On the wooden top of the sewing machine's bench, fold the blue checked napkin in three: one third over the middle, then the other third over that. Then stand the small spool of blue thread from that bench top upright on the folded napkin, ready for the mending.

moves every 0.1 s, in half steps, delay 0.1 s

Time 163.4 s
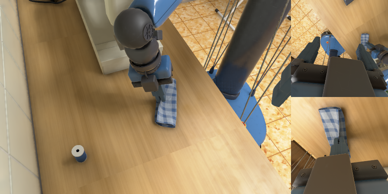C556 R515630339531595498405531508002e538555406 L556561287500600500408500539094e608527342

hold
hold
R500498500
R492494501499500504500
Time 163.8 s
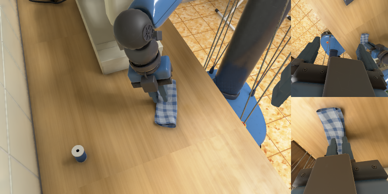C556 R514630339531595498405531508016e538555406 L556561287500600500408500539094e608527342

R486486502501500508508
R486474502
R492464503499500504516
R508464515500500512500
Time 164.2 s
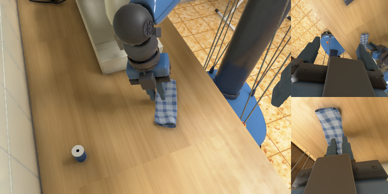C556 R512627339528596498404528508023e539556406 L556561287500600500408500539094e608527342

R526472532503500523508
R533476537502500529500
R533478537502500529504
R526482530503500523500
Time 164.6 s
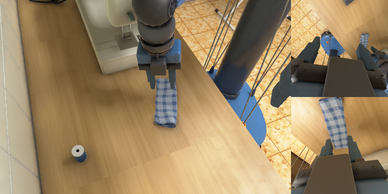C556 R516620344513599499401513509040e547560415 L556561287500600500408500539094e608527342

R517486520502500516500
R509494509
R502500502
L500500500
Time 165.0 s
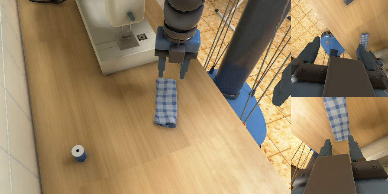C556 R520617349500600500400500509044e552562422 L556561287500600500408500539094e608527342

hold
R498498498
R488498486494506503500
R473498472487512508503
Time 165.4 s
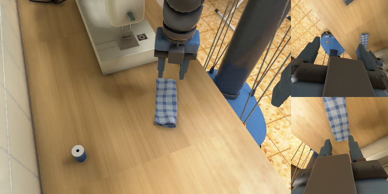C556 R520617349501600500400501509044e552562422 L556561287500600500408500539094e608527342

R459498460481518510500
R448496451476522511500
R445496446474522513500
R447494446474522515500
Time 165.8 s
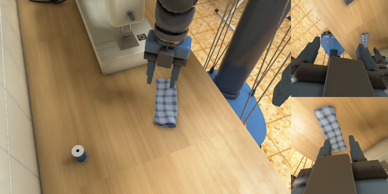C556 R512617340493599487402496522047e550562420 L556561287500600500408500539094e608527342

R446496448474522515500
R446496448474524515503
R446498448474524515500
R446500448474522513500
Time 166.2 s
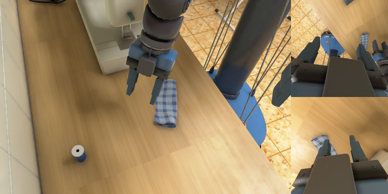C556 R499616329479593471408492539050e548561417 L556561287500600500408500539094e608527342

R444500448474522513500
R444502448474524515500
R446504450474524515500
R446508450474522515504
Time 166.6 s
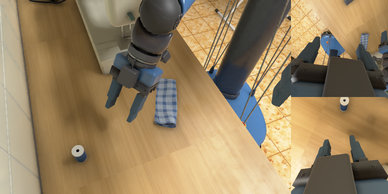C556 R487616317464584458418492556050e545559412 L556561287500600500408500539094e608527342

R444508450474522515500
R448508453474522513500
R459506462478518511500
R471504472485514508500
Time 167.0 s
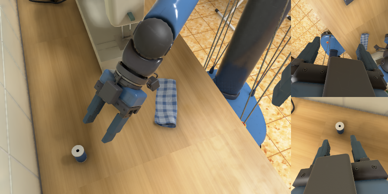C556 R475618306448570451429497571054e541555403 L556561287500600500408500539094e608527342

R486502486
R496500497498502502500
hold
hold
